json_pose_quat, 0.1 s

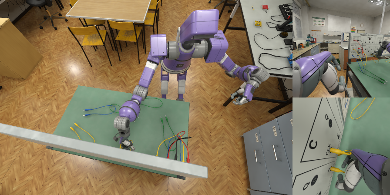R 683 -378 120, 62 55 -56, -14 -63 -77, 11, tips 18 28 108, 17 66 108, 6 43 74, -10 40 65. L 417 260 226, 12 -67 -73, -94 16 -30, 10, tips 18 -29 106, 17 -65 108, 6 -43 74, -10 -40 66. Base. Camera 816 -254 1018, -49 -3 -87, 2 100 -4
{"right": {"position": [0.683, -0.378, 0.120], "rotation": [0.382, -0.861, 0.201, -0.269], "gripper": 0.011, "thumb": [0.018, 0.028, 0.108], "index": [0.017, 0.066, 0.108], "middle": [0.006, 0.043, 0.074], "ring": [-0.010, 0.040, 0.065]}, "left": {"position": [0.417, 0.260, 0.226], "rotation": [0.165, 0.563, -0.742, 0.324], "gripper": 0.010, "thumb": [0.018, -0.029, 0.106], "index": [0.017, -0.065, 0.108], "middle": [0.006, -0.043, 0.074], "ring": [-0.010, -0.040, 0.066]}, "base": [0.000, 0.000, 0.000]}

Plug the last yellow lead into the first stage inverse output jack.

{"right": {"position": [0.671, -0.382, 0.125], "rotation": [0.383, -0.861, 0.200, -0.269], "thumb": [0.018, 0.029, 0.107], "index": [0.017, 0.065, 0.108], "middle": [0.006, 0.044, 0.074], "ring": [-0.010, 0.040, 0.066]}, "left": {"position": [0.434, 0.197, 0.222], "rotation": [0.224, 0.595, -0.712, 0.298], "thumb": [0.017, -0.029, 0.107], "index": [0.018, -0.065, 0.108], "ring": [-0.010, -0.040, 0.065]}}
